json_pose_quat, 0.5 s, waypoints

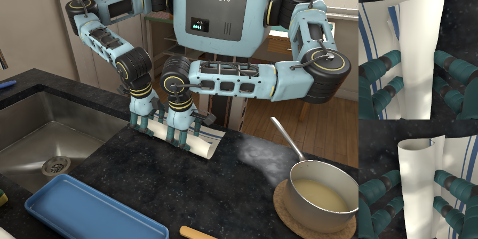R 397 -68 37, -22 0 -98, -97 5 22, 34, tips 19 -26 131, 19 25 130, -19 25 130, -19 -25 130. L 403 57 37, -22 2 -98, 98 -4 -22, 33, tips 18 24 131, 19 -26 131, -19 -25 131, -19 25 131. Base. Camera 881 293 485, -71 -39 -58, -48 88 1
{"right": {"position": [0.397, -0.068, 0.037], "rotation": [0.080, 0.685, -0.720, -0.077], "gripper": 0.034, "thumb": [0.019, -0.026, 0.131], "index": [0.019, 0.025, 0.130], "middle": [-0.019, 0.025, 0.130], "ring": [-0.019, -0.025, 0.130]}, "left": {"position": [0.403, 0.057, 0.037], "rotation": [0.081, -0.719, -0.687, 0.072], "gripper": 0.033, "thumb": [0.018, 0.024, 0.131], "index": [0.019, -0.026, 0.131], "middle": [-0.019, -0.025, 0.131], "ring": [-0.019, 0.025, 0.131]}, "base": [0.000, 0.000, 0.000]}

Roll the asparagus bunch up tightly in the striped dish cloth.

{"right": {"position": [0.390, -0.069, 0.032], "rotation": [-0.147, 0.674, -0.706, 0.159], "gripper": 0.019, "thumb": [0.019, -0.020, 0.130], "index": [0.019, 0.015, 0.129], "middle": [-0.019, 0.015, 0.128], "ring": [-0.019, -0.016, 0.128]}, "left": {"position": [0.397, 0.057, 0.033], "rotation": [-0.158, -0.705, -0.675, -0.154], "gripper": 0.019, "thumb": [0.019, 0.017, 0.129], "index": [0.019, -0.014, 0.128], "middle": [-0.019, -0.014, 0.128], "ring": [-0.019, 0.013, 0.128]}}
